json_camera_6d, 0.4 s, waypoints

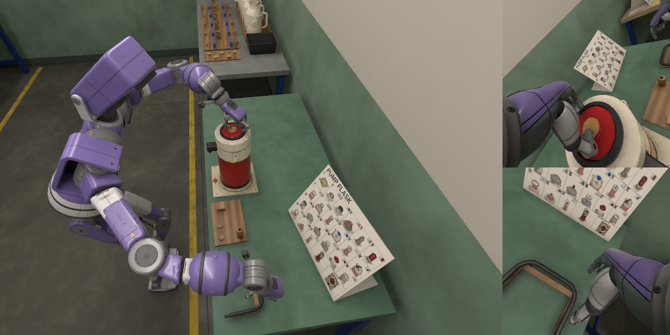R 38 426 968, -33 68 65, 92 8 39, 60, tips 15 -4 124, 15 97 126, 7 44 74, -10 40 66. L -61 -156 1201, 3 62 78, -93 -27 25, 28, tips 16 -17 107, 16 -76 108, 6 -44 74, -10 -40 66. Base. Camera 1122, 0 -67 -75
{"right": {"position": [0.038, 0.426, 0.968], "rotation": [-0.212, -0.730, 0.650, 0.919, 0.078, 0.387], "gripper": 0.060, "thumb": [0.015, -0.004, 0.124], "index": [0.015, 0.097, 0.126], "middle": [0.007, 0.044, 0.074], "ring": [-0.010, 0.040, 0.066]}, "left": {"position": [-0.061, -0.156, 1.201], "rotation": [-0.368, 0.735, -0.570, -0.929, -0.269, 0.254], "gripper": 0.028, "thumb": [0.016, -0.017, 0.107], "index": [0.016, -0.076, 0.108], "middle": [0.006, -0.044, 0.074], "ring": [-0.010, -0.040, 0.066]}, "base": [0.000, 0.000, 0.000]}

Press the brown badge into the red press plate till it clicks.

{"right": {"position": [0.038, 0.426, 0.969], "rotation": [-0.214, -0.727, 0.652, 0.919, 0.076, 0.386], "gripper": 0.060, "thumb": [0.015, -0.003, 0.124], "index": [0.015, 0.097, 0.126], "middle": [0.007, 0.044, 0.074], "ring": [-0.010, 0.040, 0.066]}, "left": {"position": [-0.049, -0.147, 1.202], "rotation": [-0.368, 0.727, -0.580, -0.929, -0.268, 0.253], "gripper": 0.028, "thumb": [0.016, -0.017, 0.107], "index": [0.016, -0.076, 0.108], "middle": [0.006, -0.044, 0.074], "ring": [-0.010, -0.041, 0.065]}, "base": [0.000, 0.000, 0.000]}
